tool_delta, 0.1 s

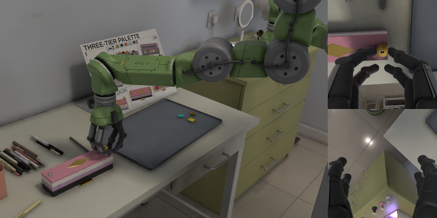R 442 492 1425, 0 100 0, -100 0 -2, 126, tips 18 -74 147, 18 74 147, -18 74 147, -18 -74 147. L -129 623 978, 5 100 -5, 74 0 67, 18, tips 19 16 147, 18 -17 146, -18 -14 145, -18 12 145. Base. Camera 695, 3 44 90, 100 -6 0

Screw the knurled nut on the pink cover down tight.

R500500500500500500500 L501494500504500539484t500485494i500519492m500515494r500484493 B500500500
